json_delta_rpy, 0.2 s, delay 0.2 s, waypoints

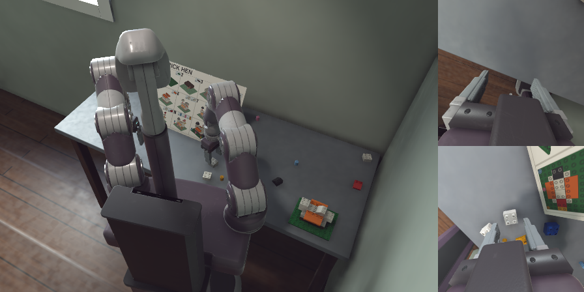R 420 4 58, 0 0 -100, 87 -49 0, 53. L 393 360 99, 0 0 -100, 0 -100 0, 94. Base. Camera -538 -251 1252, 64 15 -75, 24 -97 0

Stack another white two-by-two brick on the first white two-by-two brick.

{"right": {"position": {"x": 0.3, "y": 1.7, "z": -15.8}}, "left": {"position": {"x": 0.1, "y": 0.1, "z": -0.1}, "rotation": {"roll": 0.1, "pitch": -0.1, "yaw": 0.0}}}
